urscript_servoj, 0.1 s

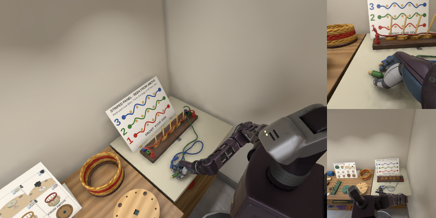R joints 18 48 -70 124 -20 -63 133, 397 -77 14, 35 57 -74, 85 -52 0, 15, tips 12 20 105, 12 59 106, 5 36 62, -8 34 55, -18 33 50. Torso joints 652. Base. Camera 155 301 908, 43 -59 -68, -84 -53 -8
servoj([0.3136, 0.8303, -1.2276, 2.1667, -0.3509, -1.1044, 2.3176])
rq_move(207)
set_thumb([0.012, 0.020, 0.105])
set_index([0.012, 0.059, 0.106])
set_middle([0.005, 0.036, 0.062])
set_ring([-0.008, 0.034, 0.055])
set_little([-0.018, 0.033, 0.050])
set_torso([0.652])
set_base([0.000, 0.000, 0.0000])

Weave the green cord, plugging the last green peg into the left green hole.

servoj([0.3075, 0.8242, -1.2279, 2.1520, -0.3594, -1.0949, 2.3220])
rq_move(206)
set_thumb([0.012, 0.019, 0.104])
set_index([0.012, 0.058, 0.106])
set_middle([0.005, 0.036, 0.063])
set_base([0.000, 0.000, 0.0003])
